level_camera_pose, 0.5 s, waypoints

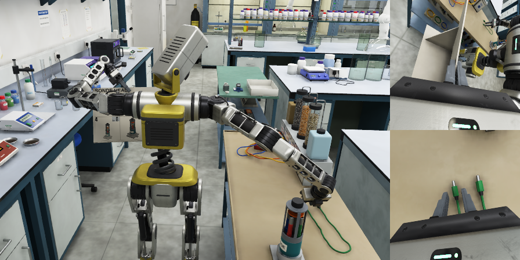R 516 852 1226, -7 82 57, 99 1 10, 31. L -360 508 1779, 69 67 -28, 11 -48 -87, 3. Base. Camera 886, 1 38 92, 100 -2 0
R629713557493582557599501510031 L410627695569567472511452413003 B500500500

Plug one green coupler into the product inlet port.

R629717559494582557599501510000 L410627695569567471511451413000
